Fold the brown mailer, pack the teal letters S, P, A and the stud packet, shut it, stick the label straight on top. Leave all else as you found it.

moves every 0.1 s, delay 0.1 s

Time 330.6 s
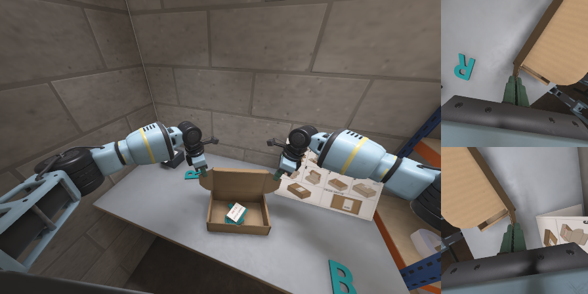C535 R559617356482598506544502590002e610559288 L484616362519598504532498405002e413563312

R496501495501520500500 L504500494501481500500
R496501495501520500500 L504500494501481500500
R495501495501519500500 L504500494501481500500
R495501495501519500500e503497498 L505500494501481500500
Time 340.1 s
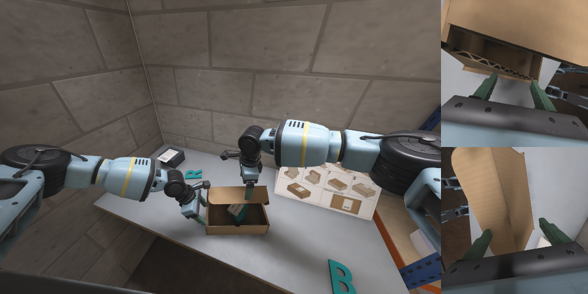C535 R525616343500600501496499600093e587543300 L485645335543590502503501400069e400557308

R501525491499500500481
R501525492502500500500 L500512499
R501525492505501500486
R501522493507500500500
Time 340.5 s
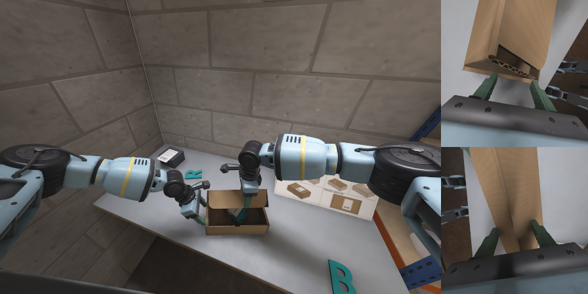C535 R525626338500600502497498600061e588549300 L485645335544590502503501400069e400556308

R501517494508500500500
R501513497508500500500
R501512499507500500500e503500499
R501512500506500500500e502500499
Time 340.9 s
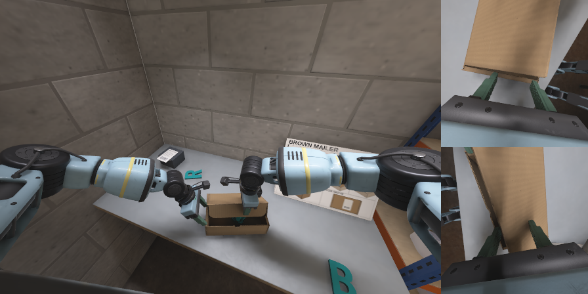C535 R525633335500599514497486599058e591552299 L485645335544590502503501400069e400556308

R501511500506500500506
R501511500506500500500
R501510500505500501500
R501511500504500501500
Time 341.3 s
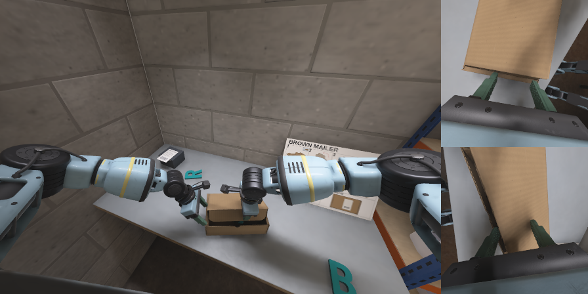C535 R525637334499597523497477597065e592552298 L485645335544590502503501400069e400556308

R501511500504500500505
R501510500504500500500
R501508500503500500521
R501507495500500500500
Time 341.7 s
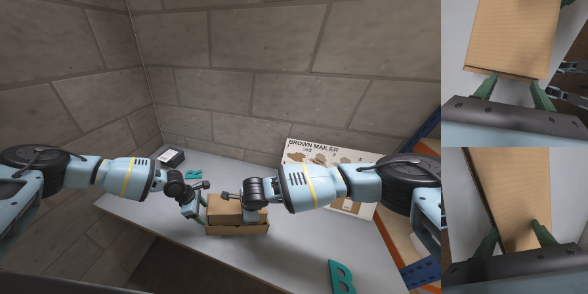C535 R525641333499595530497470595078e593555298 L485645335544590502503501400069e400556308

R501504491497500500500
R500502491495500500500
R500505494494500500500 L500511499
R500510494493500500500 L499506499
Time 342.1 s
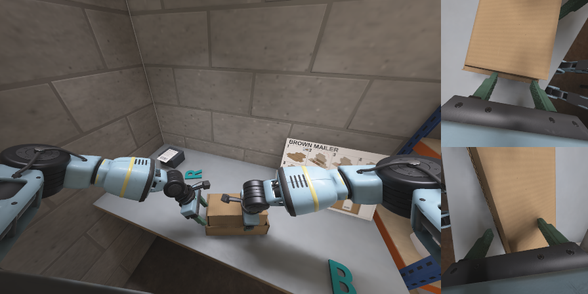C535 R525642330499596527497473596093e593556297 L485645335544590502502501400069e400556308

R500512496492500500500 L497497499
R500512497492500500500 L492482499
R500510497493500500500e494502501 L489467500
R500509498495500500500e494502501 L487463500
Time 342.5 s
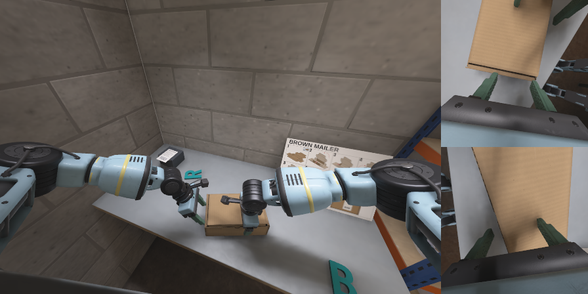C535 R525646328499599517497483598092e592558297 L483639334542591501503500400069e398554306

R500509499 L487467499
R500507499 L492480500
R500504499
hold
